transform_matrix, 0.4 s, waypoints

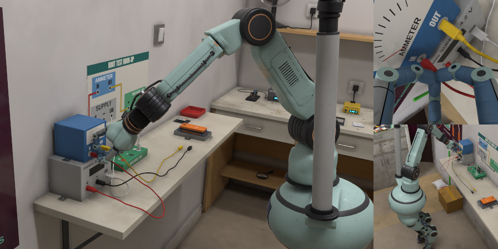R 535 317 142, 66 3 -75, -75 -3 -66, 1, tips 0 -8 131, 8 3 133, -8 3 134. Base. Camera -105 1250 644, 35 -88 -33, -92 -39 7
matrix: 0.046 -0.753 0.657 0.535 -0.999 -0.034 0.030 0.317 0.000 -0.657 -0.754 0.142; gripper: 0.001; thumb: 0.000 -0.008 0.131; index: 0.008 0.003 0.133; middle: -0.008 0.003 0.134
base: 0.000 0.000 0.000

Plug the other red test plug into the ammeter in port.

matrix: 0.046 -0.752 0.657 0.546 -0.999 -0.034 0.030 0.317 0.000 -0.658 -0.753 0.142; gripper: 0.000; thumb: 0.000 -0.006 0.129; index: -0.001 0.000 0.127; middle: 0.003 -0.001 0.127
